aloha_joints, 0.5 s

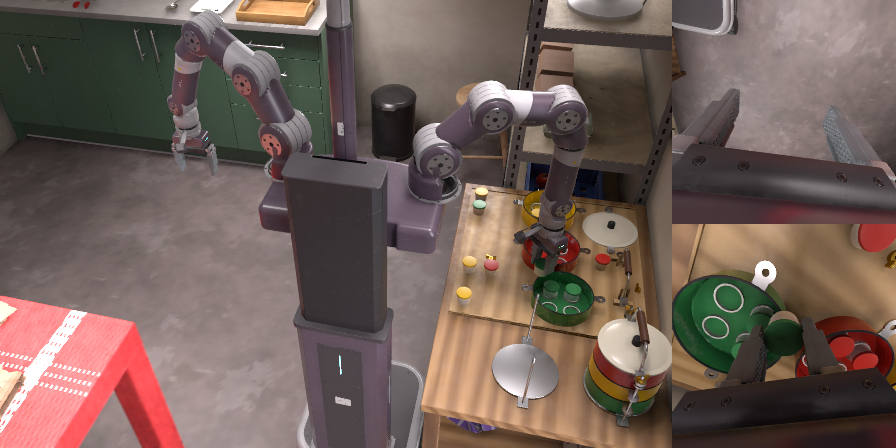R joints 73 45 38 97 -12 -1 -15, 150 -487 108, 1 -1 -100, 72 69 0, 41. L joints 72 26 25 105 0 24 -72, 173 528 267, 0 0 -100, 0 100 0, 94. Torso joints 884. Base. Camera -1183 -337 1396, 71 23 -67, 27 -96 -5
[1.251, 0.456, 0.433, 1.829, 0.000, 0.426, -1.251, 1.00, 1.280, 0.793, 0.660, 1.692, -0.211, -0.013, -0.262, 0.43, 0.884, 0.000, 0.000, 0.000]

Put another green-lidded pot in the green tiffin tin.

[1.250, 0.456, 0.433, 1.828, -0.002, 0.425, -1.248, 1.00, 1.529, 0.901, 0.474, 1.747, -0.314, 0.009, -0.419, 0.38, 0.884, 0.000, 0.000, 0.000]
